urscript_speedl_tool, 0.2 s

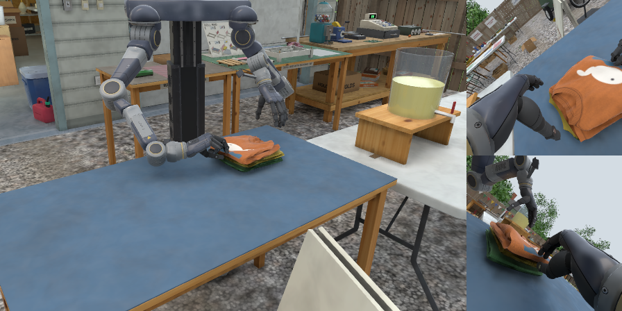R -21 578 1318, 81 56 19, 53 -83 17, 12, tips 15 33 124, 24 60 125, 6 60 125, -10 40 66, -22 40 59. L 146 505 1475, -4 99 -11, -55 7 83, 96, tips 15 16 121, 21 -108 122, 4 -110 124, -12 -110 120, -28 -107 100. Base. Camera 639, 1 41 91, 100 -3 0

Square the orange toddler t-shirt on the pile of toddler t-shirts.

speedl(in_tool([0.000, 0.004, -0.006, 0.00, 0.00, 0.00]), a=5) # right
rq_move(209) # right
set_thumb([0.000, -0.006, 0.000]) # right
set_index([0.000, 0.007, 0.000]) # right
set_middle([0.000, 0.007, 0.000]) # right
set_ring([0.000, 0.000, 0.000]) # right
set_little([0.000, 0.000, 0.000]) # right
speedl(in_tool([0.000, 0.000, 0.000, 0.00, 0.00, 0.00]), a=5) # left
rq_move(0) # left
set_thumb([0.000, 0.000, 0.000]) # left
set_index([0.000, 0.000, 0.000]) # left
set_middle([0.000, 0.000, 0.000]) # left
set_ring([0.000, 0.000, 0.000]) # left
set_little([0.000, 0.000, 0.000]) # left
set_base([0.000, 0.000, 0.00])
